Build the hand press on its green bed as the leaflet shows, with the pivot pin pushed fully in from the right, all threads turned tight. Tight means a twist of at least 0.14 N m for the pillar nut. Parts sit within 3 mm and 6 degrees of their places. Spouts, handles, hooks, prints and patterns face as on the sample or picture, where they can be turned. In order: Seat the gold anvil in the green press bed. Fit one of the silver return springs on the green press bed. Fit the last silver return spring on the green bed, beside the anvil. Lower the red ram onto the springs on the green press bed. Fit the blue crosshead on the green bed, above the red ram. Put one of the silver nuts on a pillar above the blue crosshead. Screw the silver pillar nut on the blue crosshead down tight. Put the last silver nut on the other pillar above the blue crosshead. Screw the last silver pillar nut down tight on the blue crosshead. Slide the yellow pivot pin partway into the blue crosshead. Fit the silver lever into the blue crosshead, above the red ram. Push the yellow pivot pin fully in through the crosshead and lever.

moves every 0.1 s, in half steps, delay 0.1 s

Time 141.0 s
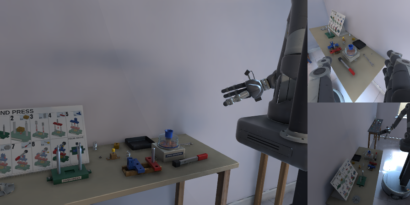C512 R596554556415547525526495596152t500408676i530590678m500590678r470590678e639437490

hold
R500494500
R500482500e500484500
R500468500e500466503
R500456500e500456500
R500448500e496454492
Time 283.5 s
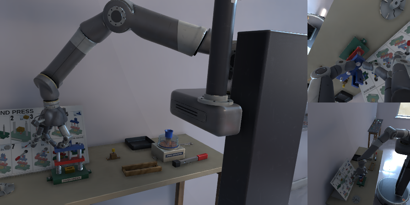C512 R402602488506599508406503533016t500480658i530608670m500519660r470612667e471472458

R500500500498468496500i500514489r500508493
Ri500512491r500505496
R502500501500500500500i500508493r500505496
Ri500504496
Ri500503497
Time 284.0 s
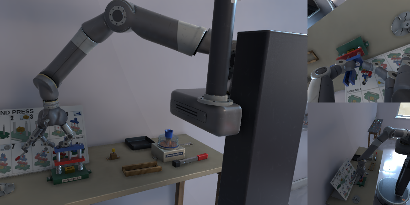C512 R401602488506599508400506501016t500479658i530622659m500519660r470623659e472472461

R500500500498480499500t500505500m500494499
R500500500496444495500
R501500498495418494500m500495500
R501500498495410494500t500499500m500495500
R498500499496430495500m500495500
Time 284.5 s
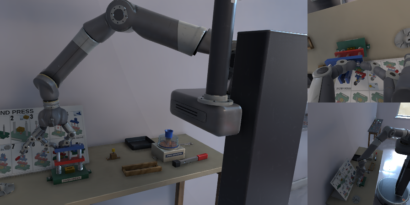C512 R402602487506599508407509465008t500482658i530624657m500514660r470625657e472471465

R498500499498468496500t500500499m500498499r500499500
R500500500500514500500t500503498i500496503m500497497r500497503
R500500500504558505500t500505498i500494505m500497497r500494505
R500500503504584508500i500494505m500496498r500493505
R500500503506590509500i500495504r500494505
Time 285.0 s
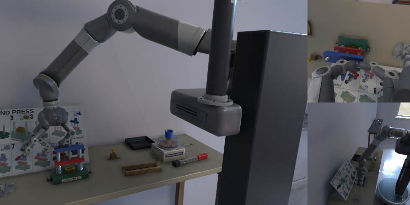C512 R401602487506599508408509462006t500482657i530620660m500512659r470621660e472471465

R502500501507590508500t500505498i500494505m500494497r500493505
R502500501505590506500i500493505m500493497r500494504
R502500501505590506500t500505498i500493505m500492496r500493505
R502500501507588508500t500506498i500493505m500491496r500493504
R502502501507590508500t500506497i500493504m500490495r500494504
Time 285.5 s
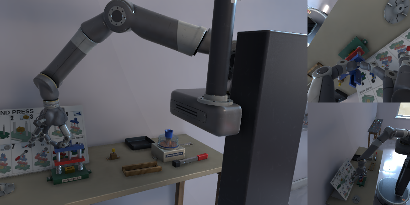C512 R401602488507599508408503539006t500483658i530612666m500512660r470612667e471472459

R502502501507590508500t500507497i500494504m500489494r500494504e495508464
R502502501507590508500i500495503m500488493r500495503
R502502501507590508500t500507496i500495503m500487493r500495503
R502502501505568506500t500508496i500495503m500486492r500495503
R503502500502530504500i500495502r500495503
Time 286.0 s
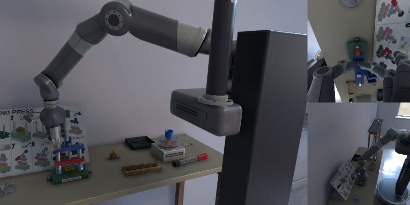C512 R402602488506599508477493597006t500484658i530603672m500513660r470603672e470474449

R501502498500506500500i500496502m500485491r500495502
Ri500496502r500496502
Ri500496502m500484491r500496502
Rt500504498i500499501m500492496r500499500
Rt500501500i500502499m500499500r500502499
R501502498498478499500t500498500m500502500
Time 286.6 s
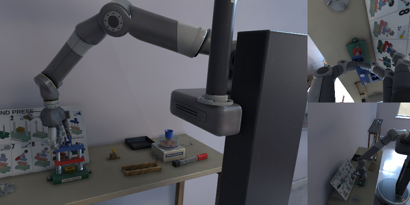C512 R402602488506599508484493599005t500484658i530597676m500513661r470596676e470474449

R501502498496442495500t500497500m500503500
R498502499495416494500t500495500m500504500
R498502499495410494500t500497500m500504500
R498500499495410494500
R498498499494410491500i500508495m500502500r500509495
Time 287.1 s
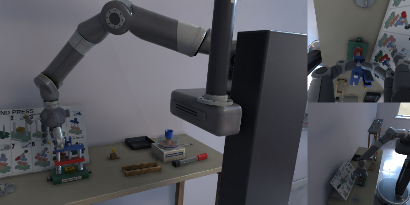C512 R402602488506599508435498576013t500480658i530599674m500516660r470599674e470473454

R500498500494410491500i500516490r500516490
R502500501493410492500i500516490r500516490
R502500501496432495500i500514490r500515490
R502500501498470499500i500511492r500511492
R500500500498494499500i500508493r500508493
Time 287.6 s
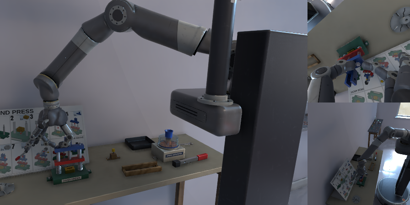C512 R401602488506599509400506505015t500480658i530616664m500518660r470616664e472471462

Ri500505496
Rr500504496
R501500498498480499500t500505500i500503497m500495499r500505496
R501498498498442496500
R500498500495418494500m500495500
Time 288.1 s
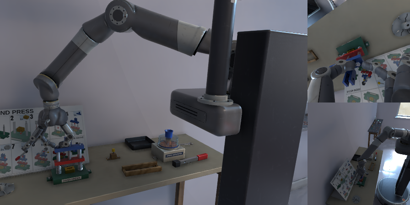C512 R401602487506599508400507496014t500480658i530621660m500518660r470621661e472472463

R500500500493412492500t500499500m500495500e505502521
R499500502496430495500m500496501
R498500499500468497500t500500499m500499500
R500500500502514501500t500503498i500502498m500497497r500498502
R500500500504558505500i500500499m500497497r500496503
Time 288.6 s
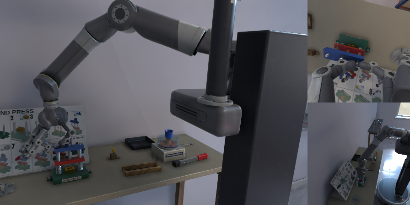C512 R401602487506599509423510438007t500482658i530621661m500511660r470625657e473471467

R500500503505584506500t500505498i500499501m500495497r500495504
R499500502504590508500i500499501m500494497r500495504
R502500501506590509500t500505498i500499500m500493497r500492506
R502500501507590508500t500506498i500498501r500492506
R502500501505590506500i500498502m500491496r500492506
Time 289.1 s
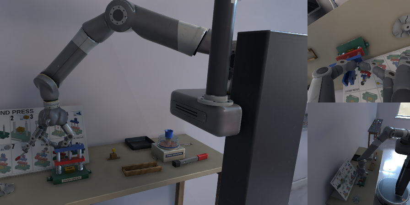C512 R401602488506599508400505505006t500483657i530617663m500512660r470618662e472471461

R502500501505590506500t500506497i500493505m500490495r500492505
R502502501507590508500t500507497i500492505m500489494r500493504
R502502501507588508500i500494504m500488494r500494504
R502502501507588508500t500508496i500495503m500487493r500494503
R502502501507590508500i500493504r500494503
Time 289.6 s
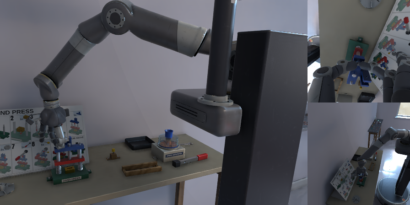C512 R401602488506599508440497580006t500483658i530609669m500512660r470607670e470473454

R503502500505570506500m500486492r500494503
R503502500502532504500t500509495i500494503m500485491r500495503
Ri500494503r500495503
R501502498i500494503r500496502
hold
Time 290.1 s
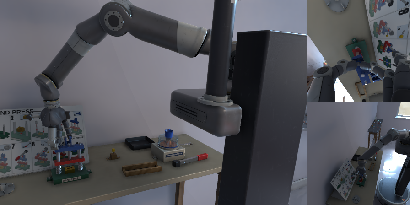C512 R402602488506600508485493599005t500484658i530600674m500512661r470598675e470474449

Rt500504498i500499500m500492496r500499500
Rt500499500i500503498m500499500r500502499
R501502498500478497500t500498500m500501500
R501502498496440495500t500497500m500503500
R500502497493416492500t500495500m500505500
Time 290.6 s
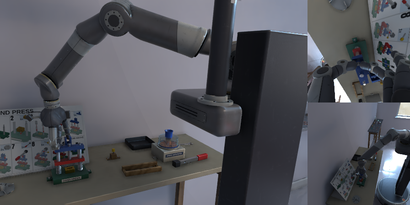C512 R402602488506599509473493596007t500483658i530600674m500513661r470598675e470474450

R498502499494408491500t500497500
R497500500496410492500m500503500e503496522
R498498499495410494500i500507496m500502500r500508496
R501498498493410492500i500513493r500515491
R502500501493410492500i500515491r500516490
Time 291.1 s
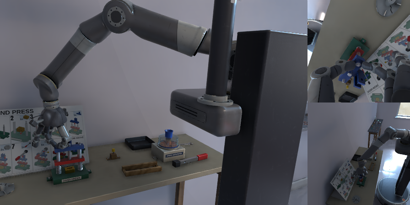C512 R401602487506599509409502541015t500480658i530603672m500518661r470602673e471472457

R499500502495432494500i500514491r500516489
R500500500498468496500i500512491r500512491
Ri500509493m500500499r500509493
Rr500506495
Ri500503497
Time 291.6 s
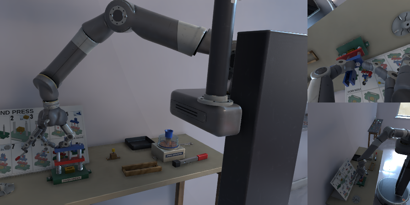C512 R401602488507599508400506502016t500479658i530623659m500518660r470622659e472472462

R502500501498480499500t500505500m500495500
R500500500496442495500r500501499
R500500500495418494500
R501500498495412494500t500499500m500495500
R500500500496430495500m500495500
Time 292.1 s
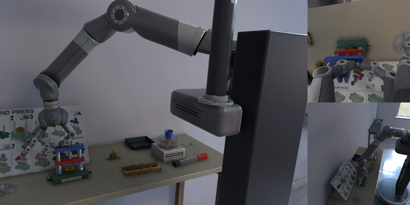C512 R402602488506599508410509457008t500482658i530621660m500514660r470624657e472472465

R498500499497468498500m500495500
R498500499500514500500t500502499m500498498
R502500501504558505500t500504498i500501499m500497497r500496504
R502500504507584508500t500505498i500499500m500496497r500495505
R500500503507590508500i500499501r500493506e492502467
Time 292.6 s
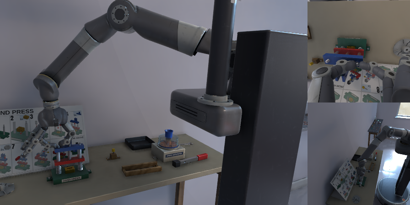C512 R401602487506599508408509462007t500482658i530620661m500512660r470623658e473471467

R502500501504590508500i500499501m500493497
R502500501504590508500t500505498i500500499
R502500501507590508500i500499501m500492496r500495503
R502500501507590508500t500505498i500498502m500491495r500494505
R502500501507590508500i500493505m500490495r500492505
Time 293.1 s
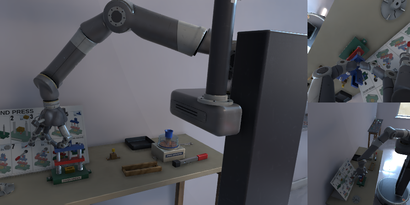C512 R401602488506599508412502547006t500483658i530617663m500512660r470615665e471472459

R502502501505588506500t500506497i500496503m500489494r500493505
R503500500507588508500i500496502m500488494r500497502
R503500500507590508500t500507497i500496503m500487493r500496503
R501502498505568506500i500495503r500496502
R501502498502532504500t500507496i500493504m500486492r500497502
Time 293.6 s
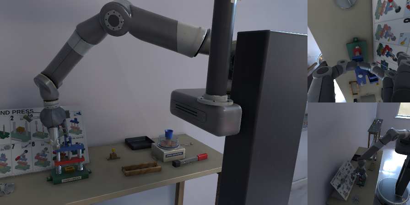C512 R402602488507599508477493597006t500483658i530611668m500512661r470608670e470474451

Rt500508496i500496503m500485491r500498501
Ri500494503m500484491r500496502
hold
Rt500504498i500498501m500492496r500499500
R501502498t500500499i500504498m500499500r500503498
R501502498500478497500t500498500m500501500r500504498
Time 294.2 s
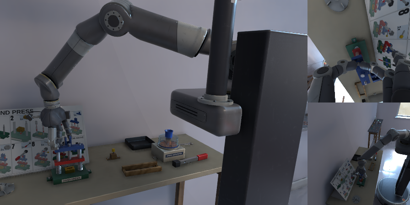C512 R402602488506599508485493599006t500483658i530603673m500512661r470602673e470474450

R501502498496440495500t500497500m500503500e500498513
R500502497493416492500t500495500m500505500
R498502499493408492500t500497500
R498500499493408492500m500503500
R500498500495410494500i500502498m500503500r500502499
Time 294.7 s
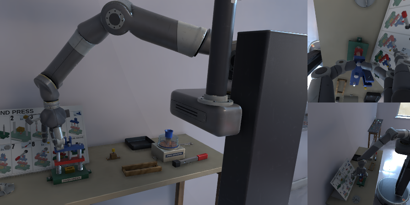C512 R402602488506599508428499569014t500480657i530606671m500517661r470606671e471473456

R499498502495412494500i500507495m500502500r500507496
R500500500494412491500i500512491m500501500r500512491
R500500500496432492500i500514490r500511492
R500500500498468499500i500511491m500499499r500506495
R502500501500492500500i500508494
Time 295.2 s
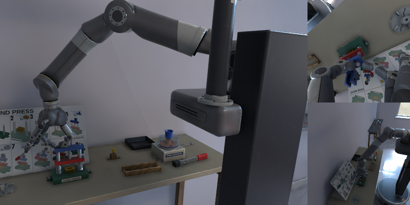C512 R401602488507599508400506505016t500479657i530616664m500519661r470614666e472472462

Rr500505496
R500500500i500503498
R501500498498480499500t500505500i500501499m500495500r500509492
R501500498496444495500
R500498500495418494500
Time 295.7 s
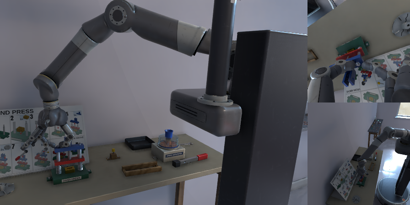C512 R401602488506599508400507495015t500480657i530624657m500518660r470620661e472472463

R500500500493410492500t500501500m500495500
R498500499495430494500t500499500m500495500
R498500499498468499500m500495500
R501500498502514501500t500502499m500498499r500503497
R502500501504558505500t500504498i500500499m500497497r500501499
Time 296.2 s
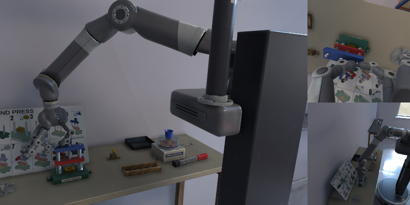C512 R401602487506599508423510437006t500481658i530622660m500511660r470621660e473471468

R500502503505584506500t500505498i500499501m500496497r500499500
R500500503505592506500t500505498i500498502m500494497r500499501
R500500503507590508500t500505498i500499501r500499501
R500500503506590509500t500506498i500498502m500492496r500499500e493502465
R502500501506590509500i500497503m500491495r500498501
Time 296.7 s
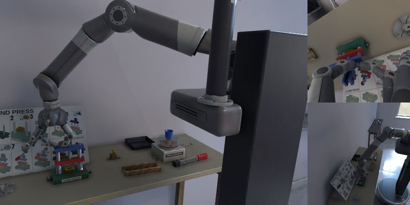C512 R401602488507599508400506505006t500483658i530619662m500512660r470617663e472472462

R502500501507588508500
R502502501505588506500t500506497i500497503m500489494r500493505
R502502501505590506500i500497502r500492505
R502502501507590508500t500507496i500497502m500488493r500492505
R503502500507590508500i500496503m500487492r500493504
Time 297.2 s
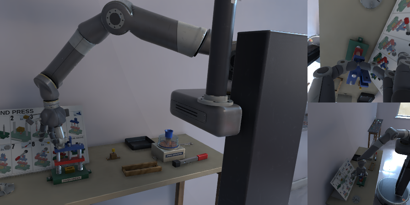C512 R401602488507599508440498580006t500483658i530614666m500512660r470611668e470473454

R503502500505568506500t500508496i500494504m500486492r500492504
R501502498503530502500m500485491r500492504
R501502498500506500500r500493504
Ri500496502r500495503
Rt500508496i500496502r500496502
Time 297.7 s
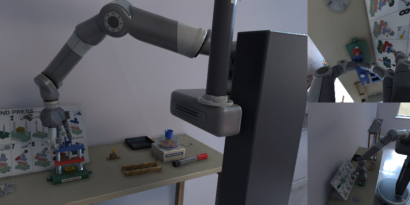C512 R402602488506599508485493599005t500484658i530607671m500512661r470599674e470475449

Rt500504498i500499501m500492496r500499500
Rt500500499i500503499m500499500r500502499
R501502498498478499500t500498500m500501500
R501502498496442495500t500497500i500501499m500503500
R500502497495416494500t500495500m500505500r500501499
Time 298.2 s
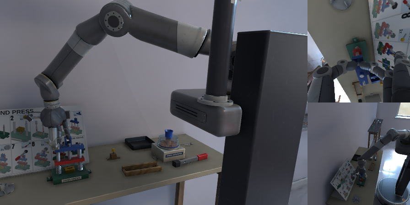C512 R402602488506599508472494596007t500483657i530608671m500513660r470599674e470474450

R498502499495408494500t500497500
R498500499496408492500m500503500
R498498499496410492500
R500498500493410492500i500506496m500501500r500509496
R502498501493410492500i500512492r500517490
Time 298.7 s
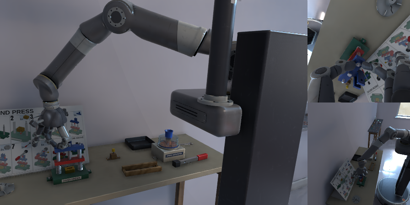C512 R401602487506599509409502540015t500480657i530607670m500518661r470600674e471472457

R502500501495432494500i500513490r500519488
R500500500498468496500i500511491r500515489
Ri500507494r500510492
Ri500505496r500506495
hold
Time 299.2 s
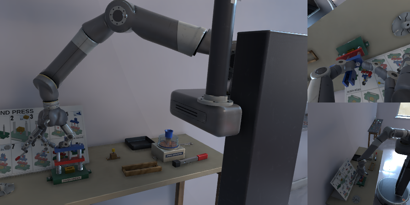C512 R401602488507599508400506501016t500479657i530623658m500518661r470622659e472472462

R502500501498480499500t500505500i500501499m500494499r500502498
R501500498496444495500
R501500498495418494500
R500500500495410494500t500499500i500501499m500495500
R500500500496430495500t500500499m500498499
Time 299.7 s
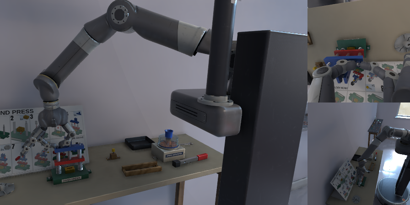C512 R402602487506599508410509456007t500482658i530624657m500513660r470624657e472472466

R497502500497468498500t500502498i500496503m500496497r500496504
R500500500500514500500i500493506r500494505
R500498503504558505500t500504499i500493506m500497499r500493506
R500500503505584506500i500494505m500496499r500494505e494500471
R502500501507590508500i500494505m500495498r500493505
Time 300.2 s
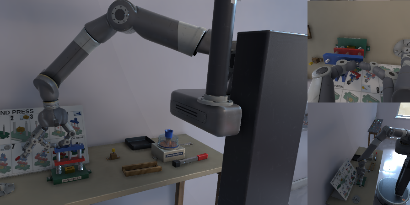C512 R401602488506599508408509461006t500482657i530618662m500512659r470619662e473472467

R500500500507590508500t500504498i500495504m500493497r500494505
R502500501506590509500t500505498i500495503m500492496r500495504
R502500501506590509500i500498501m500491496r500495503
R502500501505590506500t500506497i500497502m500490495r500499501
R500502500505590506500t500506497i500494503r500499501
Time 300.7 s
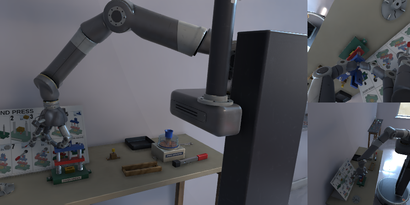C512 R401602488506599508411502546006t500483658i530611667m500512660r470610668e471472459

R501502498507590508500t500507497i500493504m500488494r500497502
R501502498507590508500t500507496m500487493r500499500
R501502498506588509500t500508496i500494503
R501502498505568506500i500494503m500486492r500498501
R501502498503532502500i500494503m500485491r500493504
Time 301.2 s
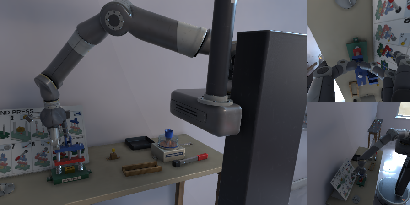C512 R402602488506599508476493597006t500484658i530603672m500512661r470610668e470474451

Rt500508496i500495503m500484491r500492505
Ri500495503r500493504
Rr500494503
Rt500504498i500499500m500492496r500499501
Rt500500499i500503498m500499500r500503498
R501502498498478499500t500498500i500503498m500501500
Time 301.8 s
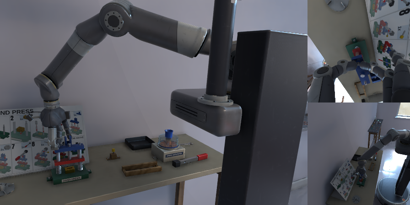C512 R402602488506599509484492598005t500484658i530596676m500512661r470600674e470474450

R501502498496440495500t500497500m500503500
R500502497493416492500t500495500m500505500
R497500498493408492500t500497500
R499500502496408492500m500503500e503496522
R499498502496410492500i500509496m500502500r500507496
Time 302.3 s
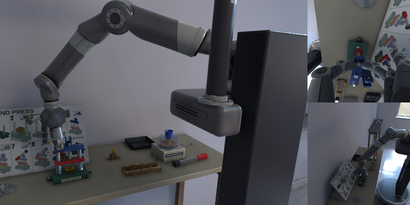C512 R402602488506599508434498575013t500480657i530599674m500517661r470604672e470473455

R500498500493410492500i500514492r500513492
R500500500493412492500i500516490r500515490
R502500501495432494500i500516489r500513490
R501500498498468496500i500512491m500500499r500509493
Ri500509493
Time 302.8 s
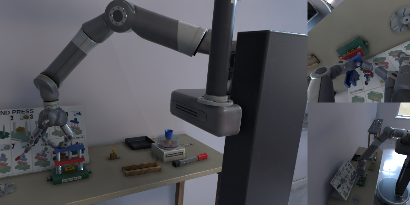C512 R401602488506599508400506504016t500479657i530615664m500519661r470618662e472472462

Rr500503497
Ri500505496
R500500500498480499500t500505500i500503497m500495500
R500500500495442496500
R502500501495418494500
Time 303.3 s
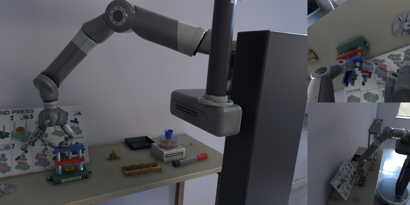C512 R401602487507599508400507495015t500480657i530624657m500518660r470621661e472472463

R500498500495410494500t500499500m500495500
R498500499496430495500m500495500
R498502499498468496500m500495500
R500500500502516501500t500501500m500499500
R500500503504566505500t500504499i500497503m500497498r500503497
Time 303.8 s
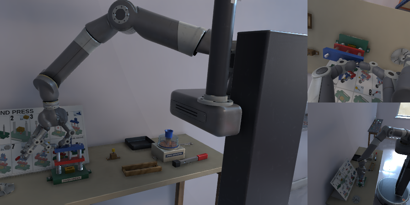C512 R401602487507599508423510437006t500481658i530625657m500511660r470620661e473472468

R502500504506594509500t500505498i500495504m500496497r500502498
R500500503506600509500t500505498i500494505m500494497r500501499
R500500503507602508500t500505498m500492496r500501499e494502461
R502500501507602508500i500495504m500491495r500501499
R502500501507602508500t500506497i500495504m500490494r500501499
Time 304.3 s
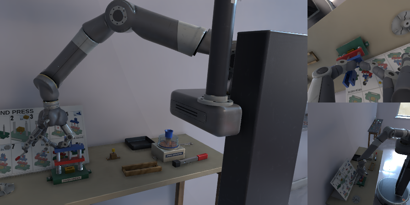C512 R401602488507599508403505523007t500482658i530619661m500512661r470618663e471472459

R503500502506600509500
R502500501507576508500t500506497i500496503m500488493r500502499
R501500498505536504500
Rt500507497i500497502m500487493r500501499
Ri500497502m500486492
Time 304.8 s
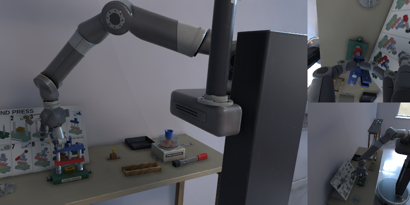C512 R401602488506599509437497577006t500483658i530614666m500512661r470617664e470473454

Rt500508496m500485491r500497502
Rt500504498i500499500m500492496r500499501
Rt500499500i500501499m500499500r500501499
R501500498497476498500t500498500i500502499m500501500
R501500498495436494500t500497500m500503500r500501499
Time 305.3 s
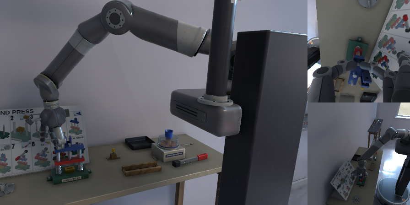C512 R401602488506599509435498576006t500483658i530612667m500512661r470616664e470473454

R500502500496432495500t500495500m500504500
R500500500498464499500t500498500m500504500
Ri500500499
R500500503500500500500i500506495m500503499r500504497
Ri500509493m500501499r500505496
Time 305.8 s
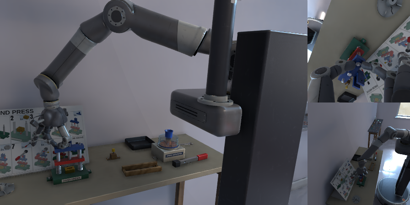C512 R401602488506599508412501547015t500479658i530613666m500517661r470617663e471472458

R500500500498478496500t500506500i500511491m500494499r500506494
R500498497495436494500i500507494m500495500
R501500498495408494500m500495500
R502500501493400492500t500499500m500495500
R499500502495422494500t500502498m500495497r500505496
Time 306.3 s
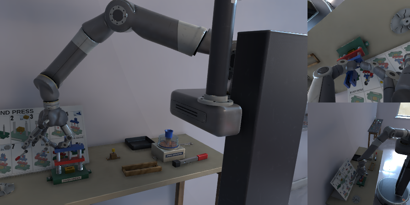C512 R402602487506599508400506498007t500483658i530624657m500514660r470619662e472472462

R499500502498464496500t500509494i500496504m500485490r500502498
R500500500502514501500t500516490i500493506m500477483r500498502
R500500500505564506500t500518488i500493506m500474481r500493505
R502500501506594509500t500519488i500492506m500473481r500493506
R502500501506602509500i500492506r500493505
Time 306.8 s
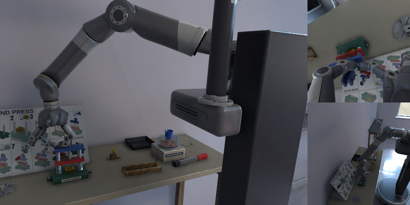C512 R401602488506599509400506504006t500483658i530618662m500512660r470615665e472472463

R500500500507602508500i500492506m500472480r500492505
R500500500507600508500i500492505r500492505e491510458
R500500500508602509500i500492505r500493504
R500500500508602509500i500492505m500471479r500493504
R502500501505578506500i500492505r500494503
